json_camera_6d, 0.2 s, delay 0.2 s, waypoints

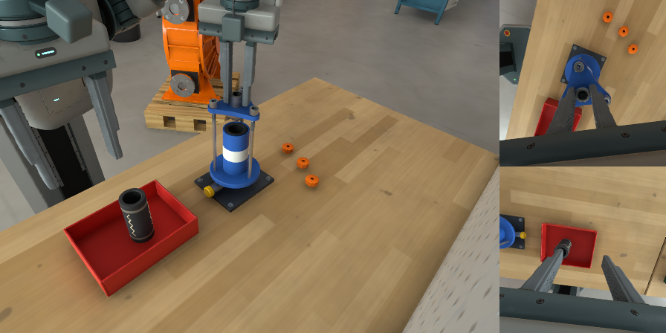R -218 -6 408, -5 75 66, -70 45 -56, 74. L -25 -137 614, -5 75 66, 97 20 -16, 27. Camera 541, 5 -75 -66
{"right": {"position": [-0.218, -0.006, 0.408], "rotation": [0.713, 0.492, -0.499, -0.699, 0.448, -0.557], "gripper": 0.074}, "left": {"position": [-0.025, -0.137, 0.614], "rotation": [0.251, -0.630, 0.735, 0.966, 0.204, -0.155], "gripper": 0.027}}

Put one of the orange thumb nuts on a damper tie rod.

{"right": {"position": [-0.218, -0.007, 0.408], "rotation": [0.717, 0.487, -0.499, -0.695, 0.450, -0.561], "gripper": 0.074}, "left": {"position": [-0.026, -0.136, 0.617], "rotation": [0.247, -0.631, 0.735, 0.968, 0.203, -0.150], "gripper": 0.000}}
